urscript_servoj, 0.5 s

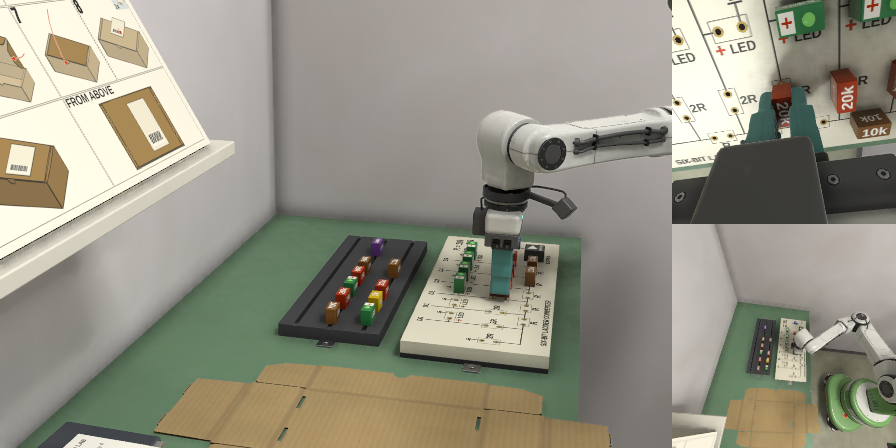R joints 87 81 -98 126 77 -89 39, 706 -231 26, 0 0 -100, 1 -100 0, 15. Torso joints 365. Base. Camera 615 1076 530, 25 -92 -30, -97 -26 0
servoj([1.5133, 1.4086, -1.7137, 2.1953, 1.3506, -1.5515, 0.6885])
rq_move(215)
set_torso([0.365])
set_base([0.000, 0.000, 0.0000])

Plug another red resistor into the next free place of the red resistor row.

servoj([1.5083, 1.3923, -1.7594, 2.1753, 1.3130, -1.5205, 0.6837])
rq_move(255)
set_base([0.000, 0.000, 0.0001])
